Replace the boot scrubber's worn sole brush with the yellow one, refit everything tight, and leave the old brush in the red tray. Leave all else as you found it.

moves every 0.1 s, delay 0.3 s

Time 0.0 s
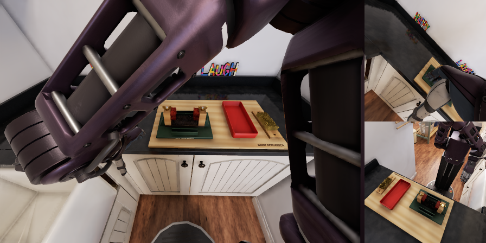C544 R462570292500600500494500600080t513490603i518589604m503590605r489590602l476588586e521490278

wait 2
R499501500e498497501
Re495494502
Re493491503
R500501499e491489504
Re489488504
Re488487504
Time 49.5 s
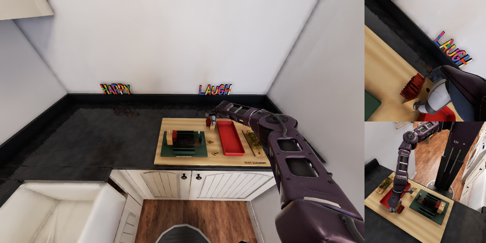C544 R547636388500600500504500600049t513511605i519573607m505572605r492536547l482535543e566567305

R499498499t500486499i500508499m500509500r500500501l500500501
R499495499t500487499i500510498m500508500r500499503l500499503
R499482499t500493500i500510498m500502500r500497504l501498504
R497470498i500505499r500499505l500499504
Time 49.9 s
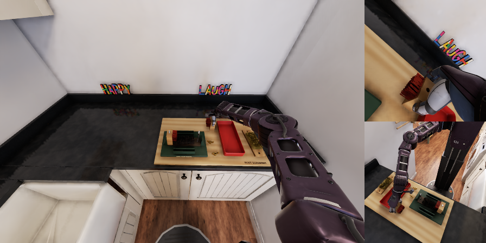C544 R547636388500600500504500600055t512508605i520576607m505575605r492536547l482535543e566567305

R488459493t500502500i500499500
R475456487i500498500r500501503l500500502
R463463480i500496500r500500502
R453472476i500495500l500500501
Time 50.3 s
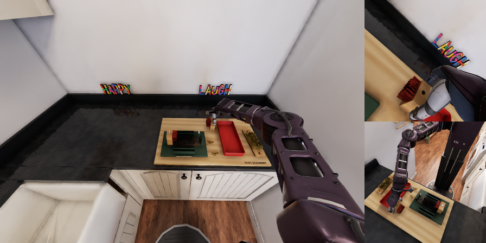C544 R547630388500600500504500600074t512497604i520586605m505581605r492534551l482533547e568563304

R447481473r500500501l500500501e490480504
R446486473r500500501e485484506
R446491472
R444493472
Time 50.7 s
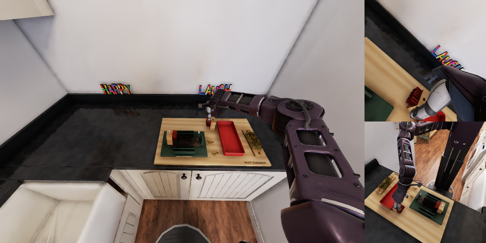C544 R534615382500600500504500600069t512499604i520582605m505580605r492534554l482533549e570553304

R445497472
R444498472
R444502472
R447506473
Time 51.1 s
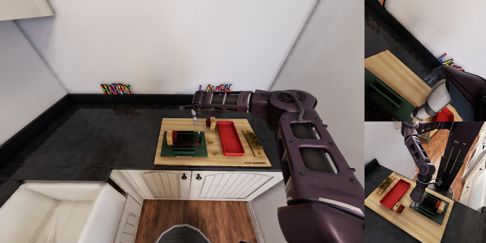C544 R512612371500600500504500600068t512499604i520580606m505580605r492534555l482533550e563548307

R457511478
R470513484
R484511491
R494508496
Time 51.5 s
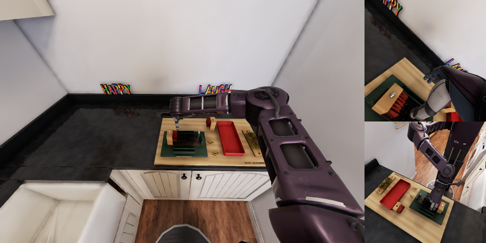C544 R490612361500600500504500600068t512499604i520580606m505580605r492534555l482533550e549549311

R499504498
R500502499
hold
R499500499
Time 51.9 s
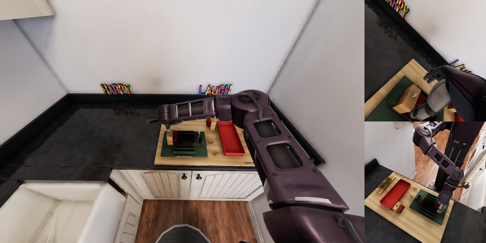C544 R482617357500600500504500600068t512499604i520580606m505580605r492534555l482533550e543552312

hold
hold
R499511498
R499523498
R499528498
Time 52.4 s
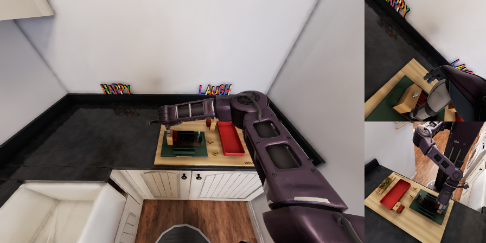C544 R482618357500600500504500600068t512499604i520580606m505580605r492534555l482533550e543552312

R499524498
R499516498
R499509498
hold
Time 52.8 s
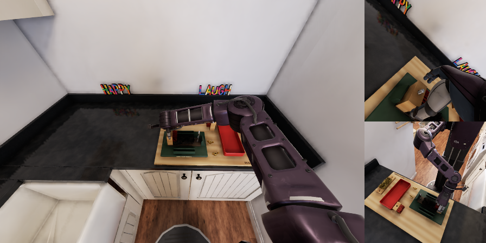C544 R482625357500600500504500600068t512499604i520580606m505580605r492534555l482533550e541557312

hold
hold
Rt500507501i500496500m500495500
hold
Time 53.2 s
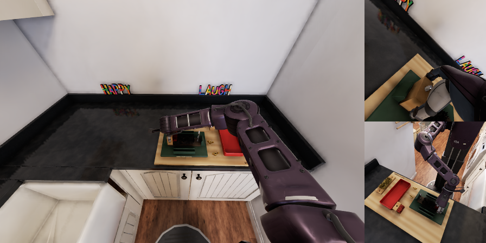C544 R482630356500600500504500600068t512499604i520580606m505580605r492534555l482533550e541560312

Rt500506500i500496500m500495500
Rt500503500i500496500m500495500
Rt500503500i500496500m500495500
Rt500504500i500496500m500495500
Ri500496500m501500500
